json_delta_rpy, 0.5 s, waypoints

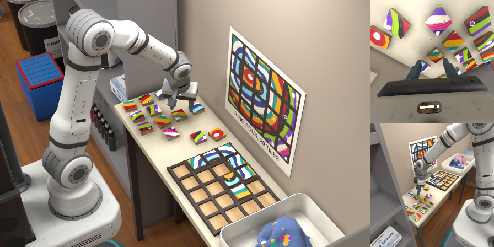R 506 126 866, 16 20 -97, -76 65 1, 56. Camera -172 -1079 2057, 37 64 -68, 87 -50 0

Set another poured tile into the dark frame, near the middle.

{"arm": {"position": {"x": 3.6, "y": 129.3, "z": -9.5}, "rotation": {"roll": 6.9, "pitch": -6.3, "yaw": 30.6}}}
